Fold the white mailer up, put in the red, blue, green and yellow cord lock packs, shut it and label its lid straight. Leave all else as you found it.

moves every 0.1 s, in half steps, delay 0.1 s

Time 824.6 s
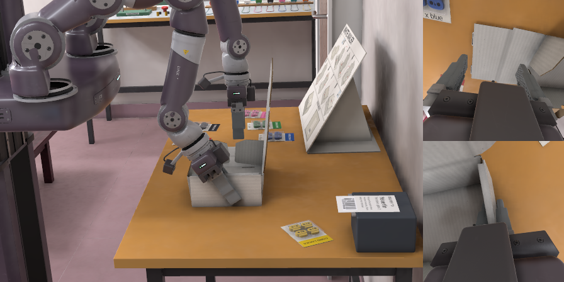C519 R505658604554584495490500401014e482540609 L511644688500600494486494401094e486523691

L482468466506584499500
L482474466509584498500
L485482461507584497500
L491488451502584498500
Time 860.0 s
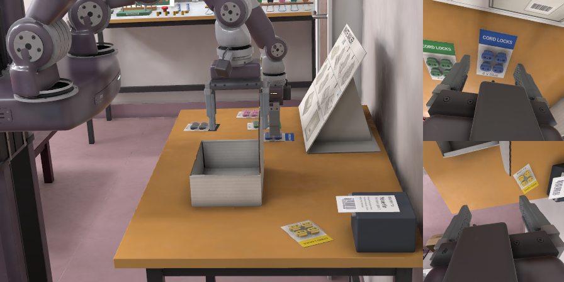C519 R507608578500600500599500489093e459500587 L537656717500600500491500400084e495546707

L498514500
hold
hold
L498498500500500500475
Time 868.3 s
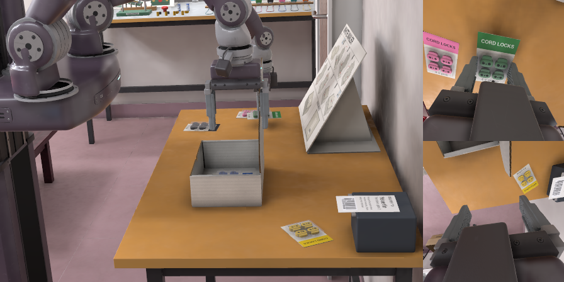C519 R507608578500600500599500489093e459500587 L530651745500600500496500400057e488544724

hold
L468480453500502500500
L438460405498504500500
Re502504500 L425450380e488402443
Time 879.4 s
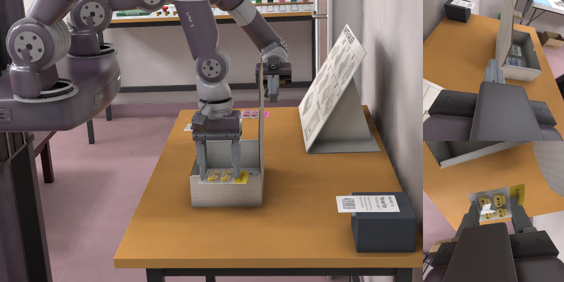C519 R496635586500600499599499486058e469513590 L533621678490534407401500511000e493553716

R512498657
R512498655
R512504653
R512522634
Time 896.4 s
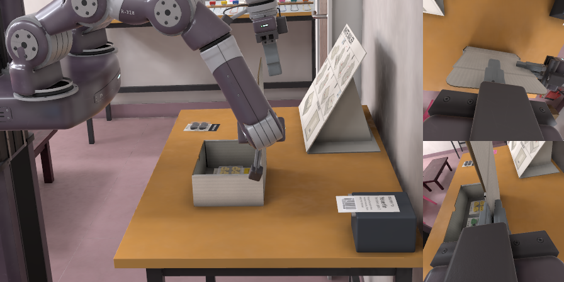C519 R519622613503534594600500497008e480545571 L531594633517598492489494401000e468502665

L497498451496502499500
L500498478
hold
hold
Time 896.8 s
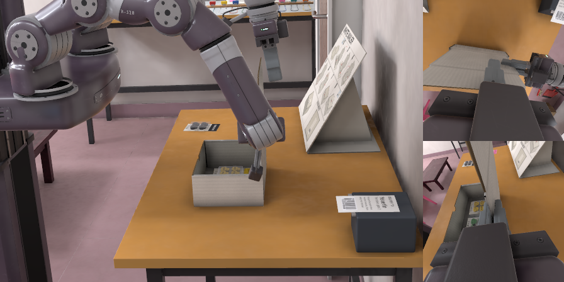C519 R519622613503534594600500497008e480545571 L530594623516598491488493401000e468505660

hold
L479494504
L460492509
L447492511
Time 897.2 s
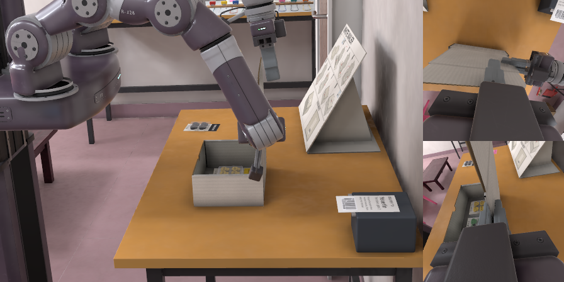C519 R519622613503534594600500497008e480545571 L526593624517598490487492401000e466503660

L441498509500498502500
L441514509
R502498500 L444532508
L456550508
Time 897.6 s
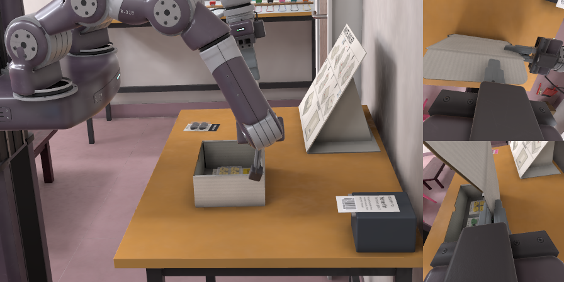C519 R518623613502534594600498498008e480545571 L517595625517598490488492401000e461499662

L471558505
L487554504
R500498500500504500500 L493542505
R489500502499504486500 L479534506500502502500
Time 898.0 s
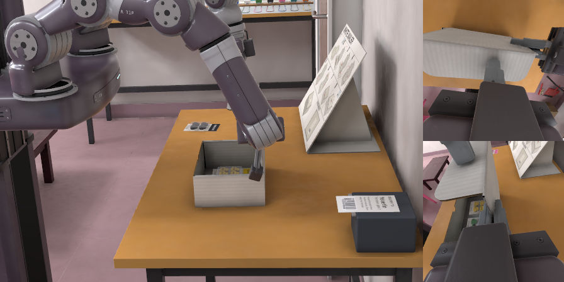C519 R518623613502534594600499498008e480546571 L512605625517598490488492401000e461500660

R477500502496502469500 L456532508498502502500
R469504502496502457500 L441536509496500499500
R465508504495504448500 L437544511496500499500
R463512503494504446500 L439556511494502497500
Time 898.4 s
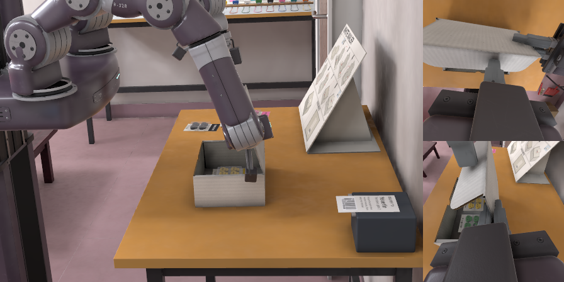C519 R512624614514535593594467498008e477542570 L502610626520597486487488402000e458499659

R463516503494502444500e486500487 L445562512493502495500e504514491
R463518503496498446500 L451568509493502493500
R463520503495496448500 L458570508493502493500
R465520504497496453500 L464566506497502495500
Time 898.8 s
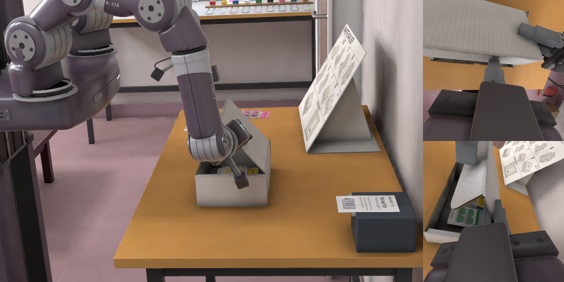C519 R507628615529530591575434498008e474543569 L492621628525595480484483403000e458502657

R467520502496496455500 L473560503496502497500
R473522503495496458500 L481550503
R477524506495494462500 L487542502496500499500
R481522505496496469500 L492532501
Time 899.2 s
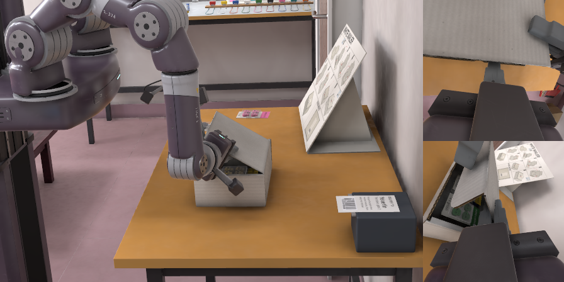C519 R501633615538521590547412501008e472552566 L486634628526594477483481403000e463512650

R485518505497496475500 L496522501
R487512504497496481500 L496512501
R489510504497496485500 L496508501
L498504500
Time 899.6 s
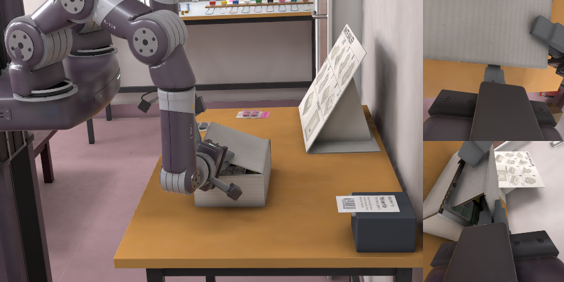C519 R500636615541517590533405503008e471558565 L485638629525594477483481403000e464515648

hold
hold
hold
L497478508500504498500
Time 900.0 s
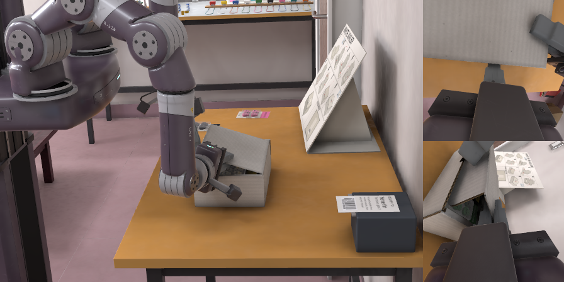C519 R500637615541516590532405503008e471558565 L484638629525594477483481403000e464516648

L491458515501508496500
L498444510
R495498503498498498500 L511442504
L537454497501500496500
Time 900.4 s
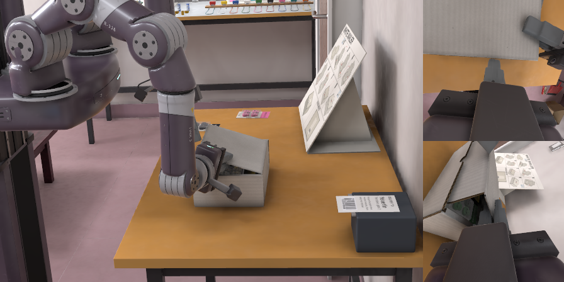C519 R499637615540516590532405503008e471558565 L484629631526594476479481404000e460509652

L556474492501498494500
R500500502 L561504491
R500498502498500500515 L554526494501500496500
R502490500 L533528498
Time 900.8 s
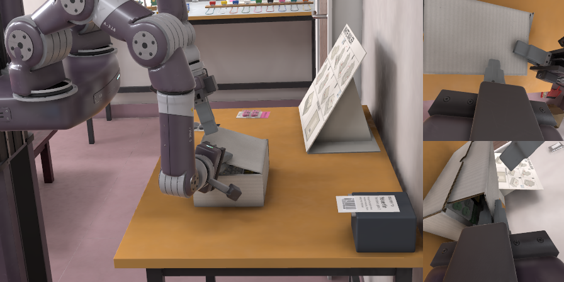C519 R499637615540516590532405503008e471558565 L496627629529593477479483404000e463508655

R504484501 L510518500
R500486500 L500510502
R497492493
R488494467504500499500
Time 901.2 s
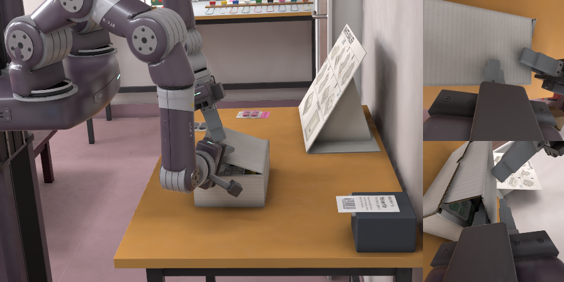C519 R500635615540517590531405504023e471556565 L498630628530593477479483404000e465510654

R477492439508502499500
R465490414510504500500
R463488404507502497503 L496502501
R496484400493494482500 L493518503
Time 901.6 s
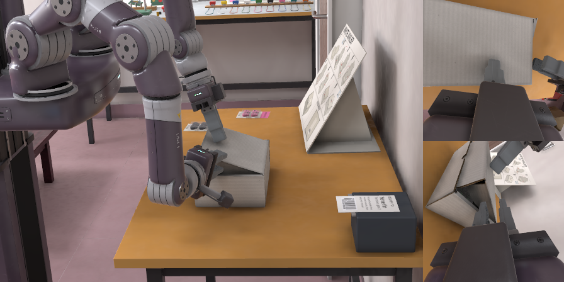C519 R494633598542511590530405498026e463558551 L498630629530593477479483404000e465511654

R537480399480486468500 L491536502
R567482403476492467500 L491540504
R582490409480504476500 L491532504
R593494417489518484500 L491522504
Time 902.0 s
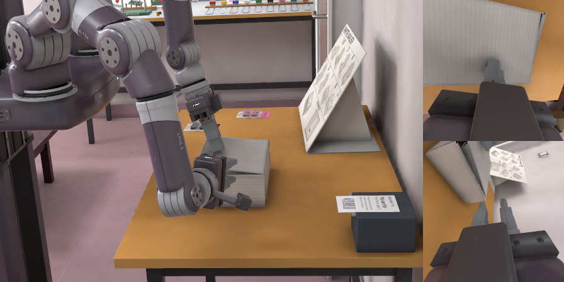C519 R506630577541516590510401513026e461558544 L497638629530593477479483404000e468517651

R600498421496530491503 L491516502
R608502420501538496500 L493514503500500502500
R610504423502540498500 L495512503
R603504428502540498500 L497512504
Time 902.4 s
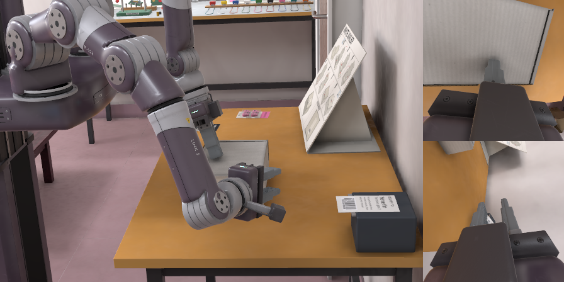C519 R528631560561515578509401512029e463567543 L496641629529593477479483404000e469520650

R589502437502536498500 L498512502
R563500455500526498500
R540500473500518498500
R521498486 L498500502
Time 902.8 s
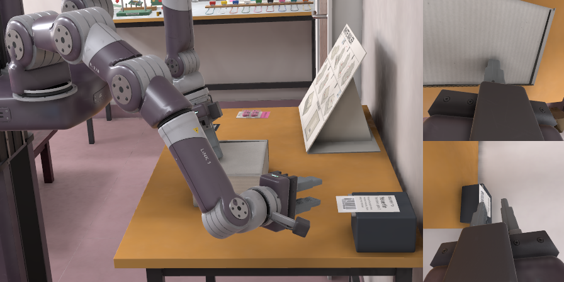C519 R542632549574514566510401509029e465574543 L496641629529593477479483404000e470520650

L499484506502500502500
L510446524512496512500
L522410545522494524500
L531406563526494535500
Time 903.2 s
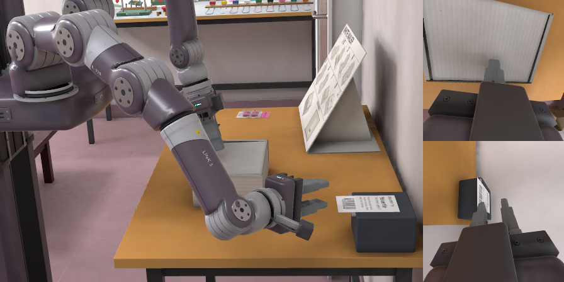C519 R543632548575514565510401509029e465574543 L498631633521597485483489402000e467511656

L538424572526496537500
R500500502 L533450561519498530500
L521470542511498518500
L508486522
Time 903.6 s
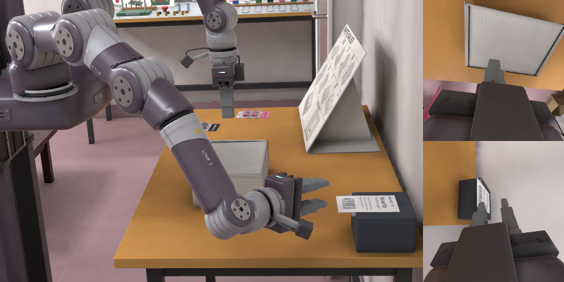C519 R543632549575514565510401509029e465574543 L504620645501600499486499401000e469505664

L500494510
L499498504502500500500
L500498502
hold
